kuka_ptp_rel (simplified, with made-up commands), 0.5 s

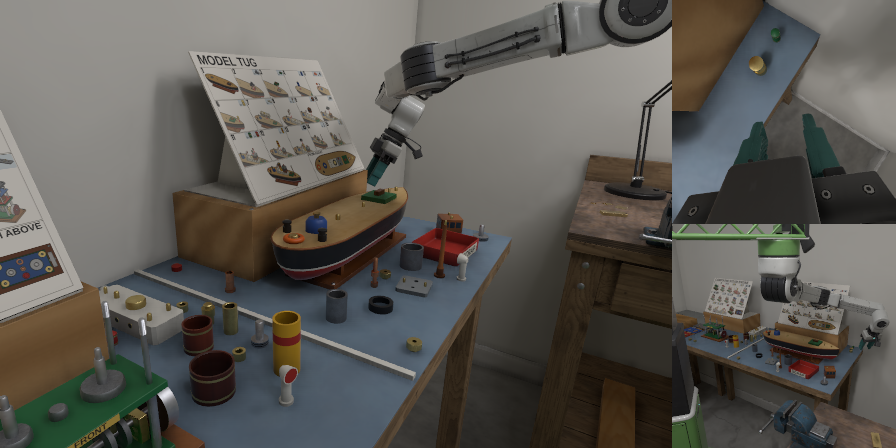R joints -48 75 98 63 -52 -83 -107, 898 233 81, 5 46 -88, 100 -9 0, 42. Torso joints 553. Base. Camera -305 714 376, 90 -28 -32, -29 -96 3

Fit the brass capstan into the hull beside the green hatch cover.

PTP_REL {A1 -3.11, A2 -0.45, A3 -0.09, A4 -10.95, A5 -1.51, A6 3.96, A7 3.58}
